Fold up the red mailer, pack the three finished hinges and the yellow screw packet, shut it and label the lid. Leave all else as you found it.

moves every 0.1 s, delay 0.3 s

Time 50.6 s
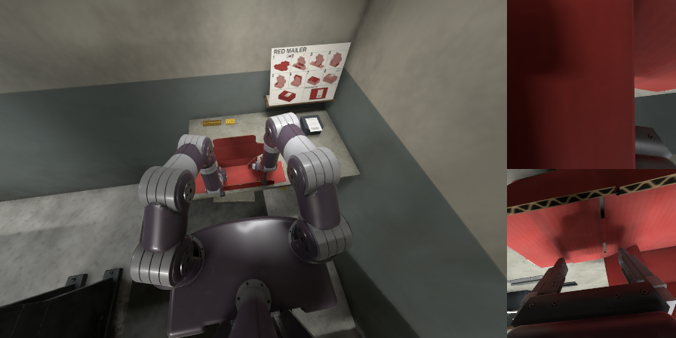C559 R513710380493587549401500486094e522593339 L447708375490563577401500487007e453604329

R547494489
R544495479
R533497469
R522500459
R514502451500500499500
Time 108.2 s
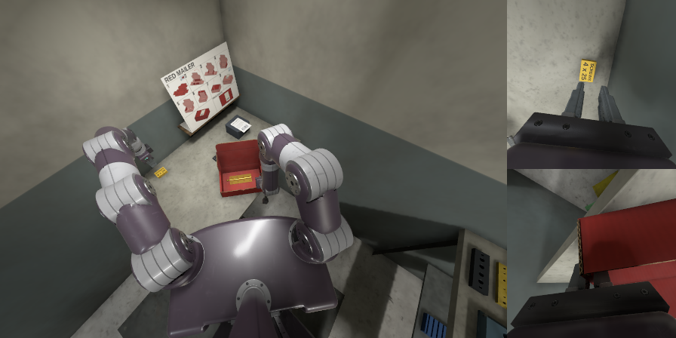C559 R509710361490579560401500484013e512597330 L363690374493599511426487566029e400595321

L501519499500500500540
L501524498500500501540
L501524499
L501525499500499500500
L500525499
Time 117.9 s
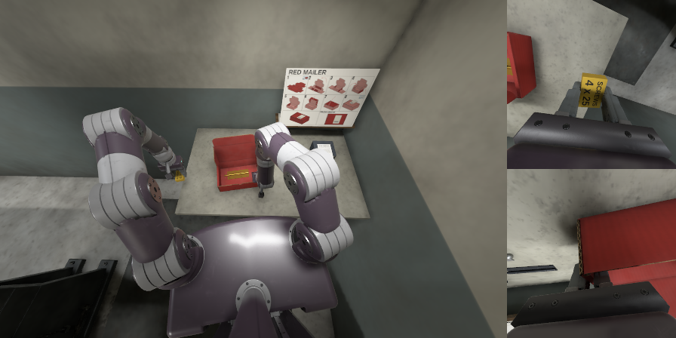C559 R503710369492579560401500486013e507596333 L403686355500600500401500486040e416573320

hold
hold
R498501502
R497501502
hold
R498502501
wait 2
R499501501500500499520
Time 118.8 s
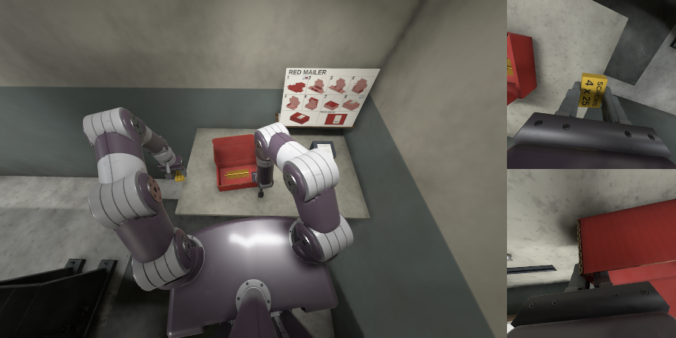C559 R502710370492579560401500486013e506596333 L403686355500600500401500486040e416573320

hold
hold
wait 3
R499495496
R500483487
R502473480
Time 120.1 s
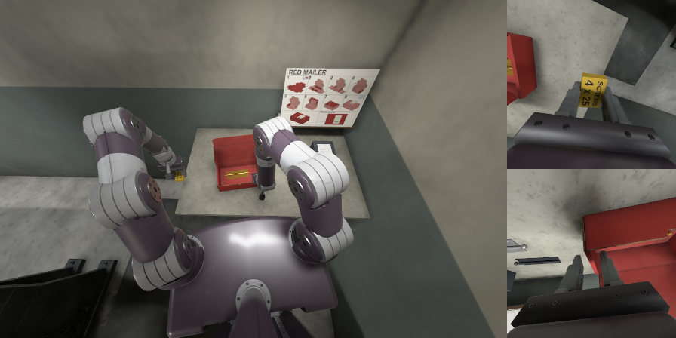C559 R505695359492579560401501486033e507582326 L403686355500600500401500486040e416573320

hold
hold
hold
hold
hold
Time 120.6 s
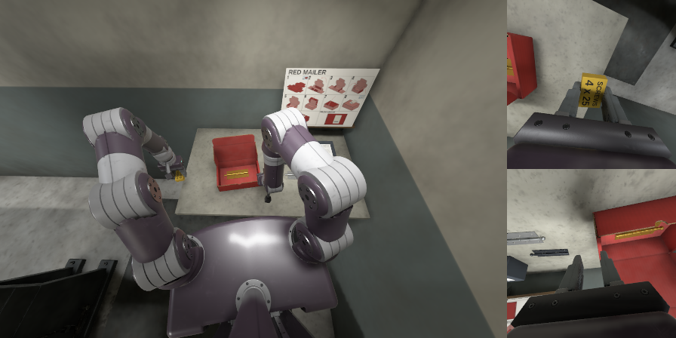C559 R509690356492579560401501486033e510576324 L403686355500600500401500486040e416573320

R500502502499499499500
R503505505497496496500
R507508509495492492500
R512510513493487488500
R518511515491483485500e525498509 Le505495499
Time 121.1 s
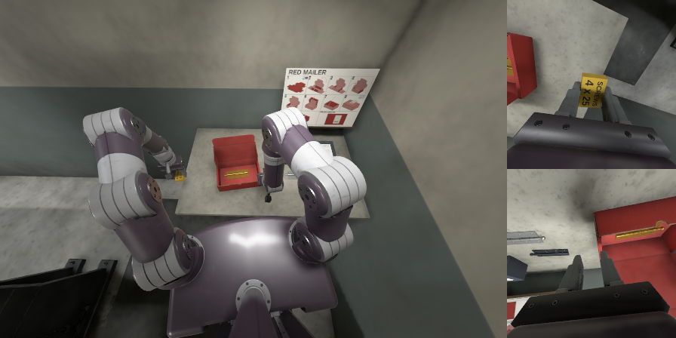C559 R510690357493581559401503483033e511576325 L403686355500600500401500486040e416573320

R524511518489479484500e529497510
R530509518486474483500e534496511
R536506517485471484500e537496510
R541503515485469486500e538497507 Le505495498
R544499512485468488500e537498505 Le505494499
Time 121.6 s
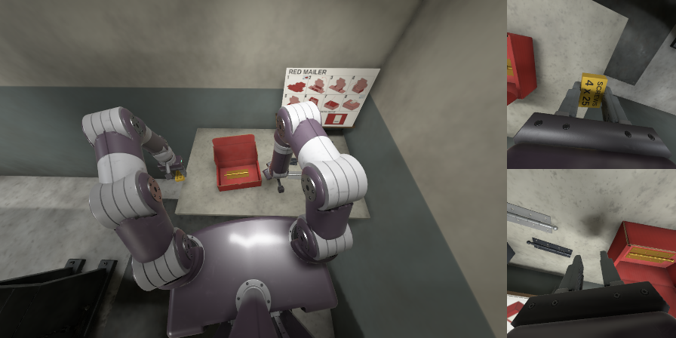C559 R521695365498591541418521448033e523575331 L403686355500600500401500486040e416572320

R547496508485468490500e537497503 Le505494500
R548494503486470492500
R544493499487474495500
R538492497489478497500
R529493497492483499500
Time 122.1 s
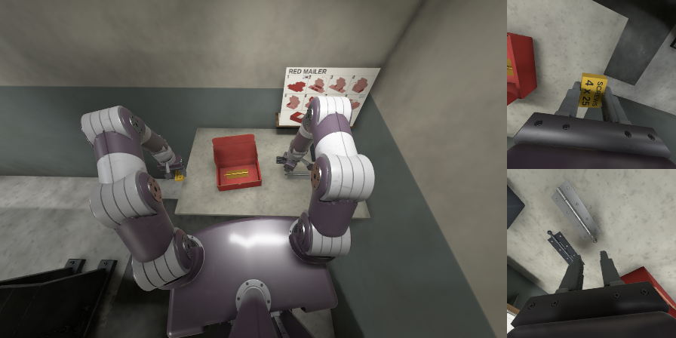C559 R546694369500599514466513407033e541574334 L403686354500600500401500486040e416572320

R518496498495489499500
R508499499497495499500
R502500500
hold
hold
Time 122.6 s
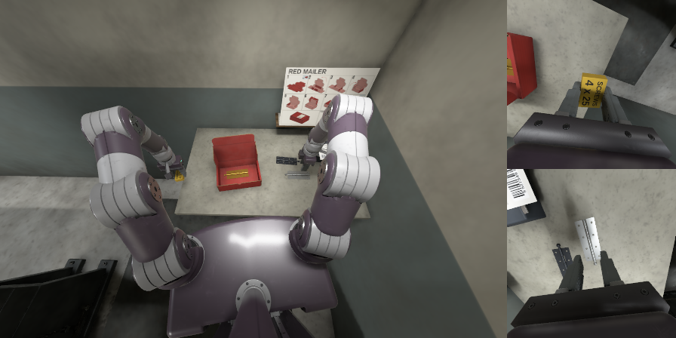C559 R560690368499600500494500400033e550574334 L403686355500600500401500486040e415572320

hold
R497522503500498500500
R496542505500497500500
R496546504500498500500
R497540503500498499500
R498533501
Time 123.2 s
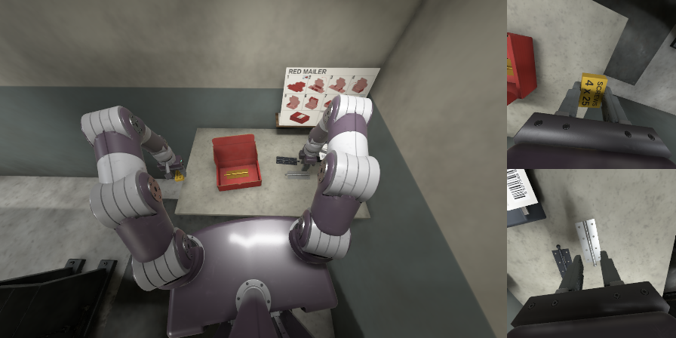C559 R560696368500600500495500400033e550581338 L403686355500600500401500486040e416572321

R498526500
R498519500
R499512501
R499506501
hold
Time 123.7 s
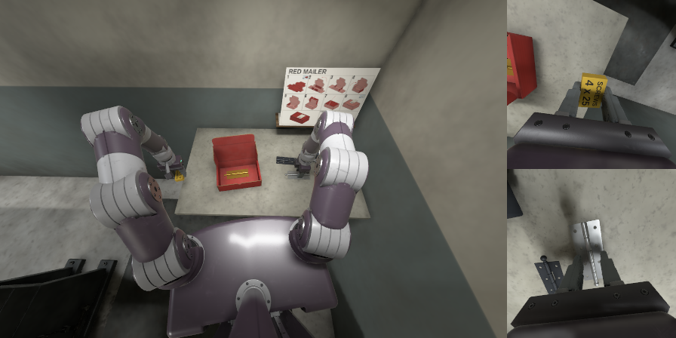C559 R559714369500600499498499400033e551595342 L403686354500600500401500486040e416572320

hold
R499503501500500500467
hold
hold
hold
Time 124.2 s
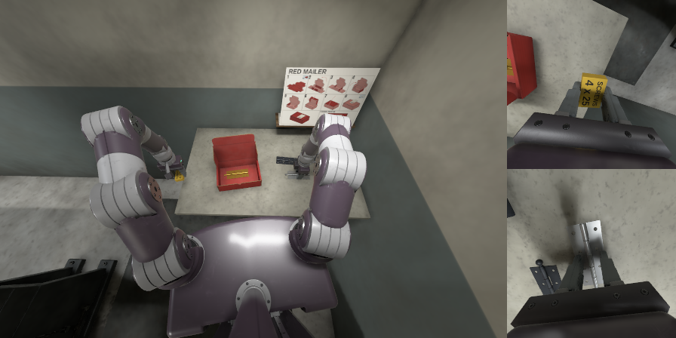C559 R559716369500600500498500400033e551596343 L403686355500600500401500486040e416572320

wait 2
R499498500
R499491500
R499479501
R498471501
R498465501
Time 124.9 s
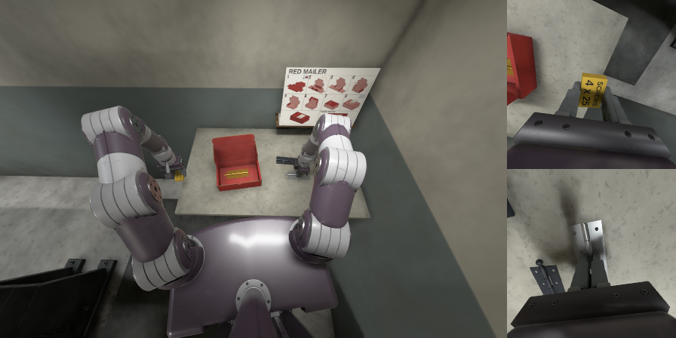C559 R559714369500600500498500400009e551594342 L403686354500600500401500486040e415572320

R499465501
R499477501
hold
hold
hold
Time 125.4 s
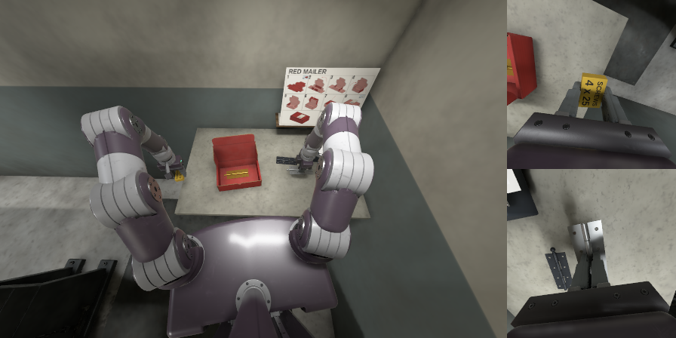C559 R559698369500600501498501400009e550580338 L403686354500600500401500486040e416572320

hold
hold
R492487498498499500500
R484477494496498500500
R476482491495498500500
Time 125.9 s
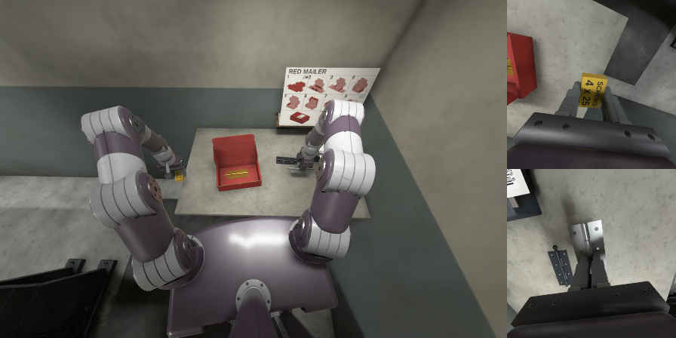C559 R559698369500600500498500400009e550580338 L403686354500600500401500486040e416572320

R471493490496498500500
R468499490497498500500
R466500488498498500500
R458500485497498499500
R449500481496498499500
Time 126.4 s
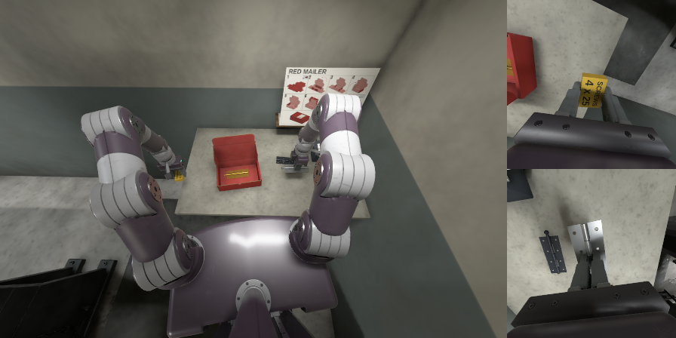C559 R545690364501600494501494400009e541573335 L403686354500600500401500486040e416572320

R445501480495497499500
R444501481495497500500
R444502486496497500500
R444503493498497501500
R443503503501497502500
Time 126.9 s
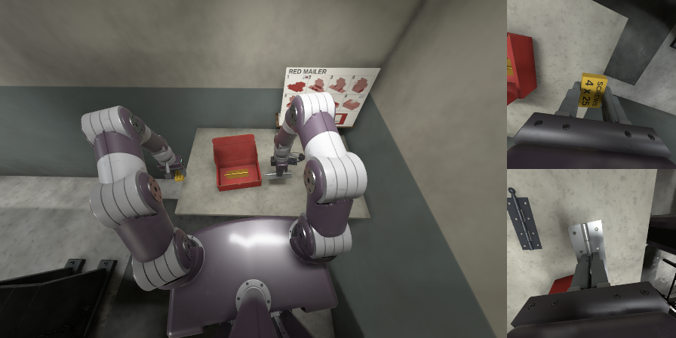C559 R518690354504599487506487401009e523572333 L403686355500600500401500486040e416572320

R443504511503497502500
R443505517504497503500
R445505519505497503500
R452508517505497503500
R460513514505498503500
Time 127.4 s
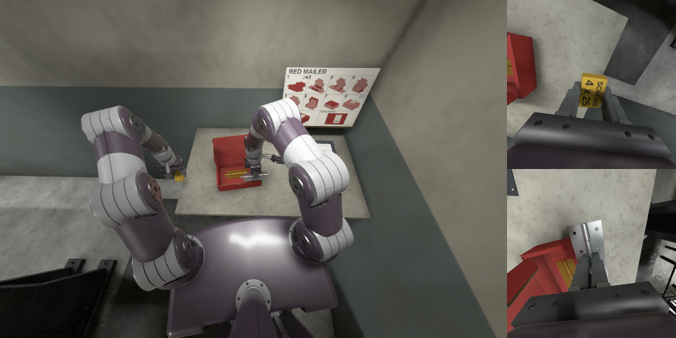C559 R492691356503599490511490401009e505577331 L403686355500600500401500486040e416572320

R472521512504499502500
R481527509
R490531506502500501500
R495533505503500501500
R498529503
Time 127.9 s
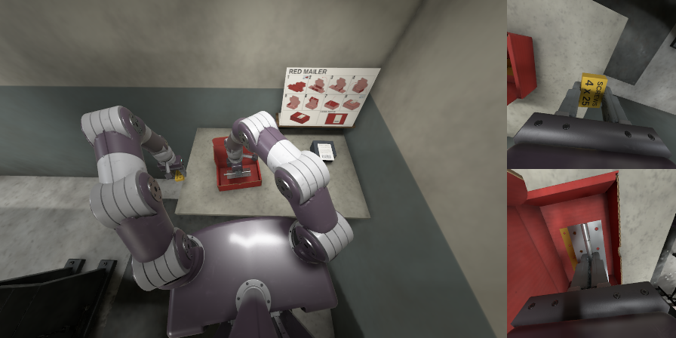C559 R473701363501600497514497401009e495588332 L404686354500600500401500486040e416572320

R499523502
R499517502
R499512502
R499508501
hold
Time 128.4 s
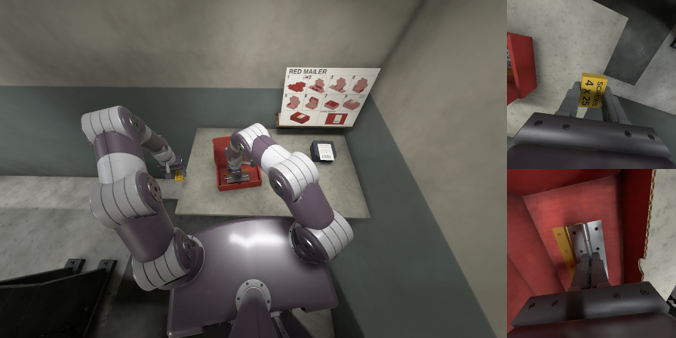C559 R473713364500600500514500401009e493599334 L404686354500600500401500486040e416572320

R499507500
hold
R498502502500500500500
hold
hold
